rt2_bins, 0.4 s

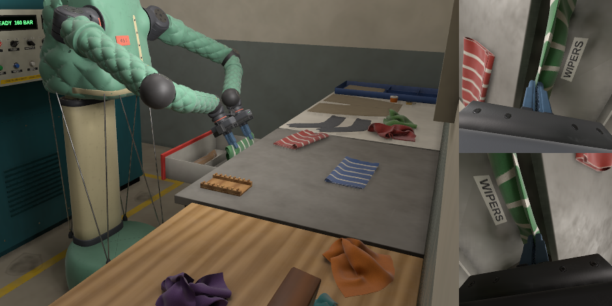R 606 146 804, 54 4 -84, 84 5 54, 3. L 597 301 804, 54 -6 -84, -84 -5 -54, 4. Base. Camera 1506 -1450 1393, -48 82 -32, 86 51 2

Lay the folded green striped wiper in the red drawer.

0 125 128 119 128 128 128 255 125 128 118 128 128 128 242 128 128 128
